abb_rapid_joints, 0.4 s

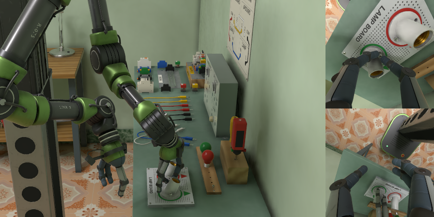R joints -42 -49 120 -40 -81 -72, 161 -244 115, 0 0 -100, -57 82 0, 56, tips 0 -37 145, 12 36 146, -12 36 147. L joints -61 12 64 -38 -84 -72, 345 -124 53, 0 -3 -100, 78 63 -2, 30, tips 0 10 146, 12 -10 147, -12 -63 150. Torso joints 816. Base. Camera 227 -1395 906, 6 91 -42, 100 -6 1
T_ROB_R: MoveAbsJ [-42.3,-48.9,120.4,-40.3,-80.6,-72.4], vmax, fine, tool0;
T_ROB_R: g_MoveTo 55.7;
T_ROB_R: Set_thumb [0.0,-37.0,145.5];
T_ROB_R: Set_index [11.5,35.5,146.4];
T_ROB_R: Set_middle [-11.5,36.1,146.5];
T_ROB_L: MoveAbsJ [-61.1,11.6,64.3,-38.4,-84.3,-72.4], vmax, fine, tool0;
T_ROB_L: g_MoveTo 29.8;
T_ROB_L: Set_thumb [0.0,10.5,145.8];
T_ROB_L: Set_index [11.5,-9.8,147.2];
T_ROB_L: Set_middle [-11.5,-63.1,149.5];
Set_torso [816.2];
Set_base [0.0,0.0,0.0];

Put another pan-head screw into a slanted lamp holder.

T_ROB_R: g_MoveTo 56.3;
T_ROB_R: Set_thumb [0.0,-37.4,145.4];
T_ROB_R: Set_index [11.5,35.5,146.1];
T_ROB_R: Set_middle [-11.5,36.4,146.7];
T_ROB_L: MoveAbsJ [-60.7,12.0,63.4,-38.0,-83.7,-72.6], vmax, fine, tool0;
T_ROB_L: g_MoveTo 27.9;
T_ROB_L: Set_thumb [0.0,9.6,145.5];
T_ROB_L: Set_index [11.5,-7.7,146.4];
T_ROB_L: Set_middle [-11.5,-63.5,149.4];
Set_base [-0.1,0.0,0.0];
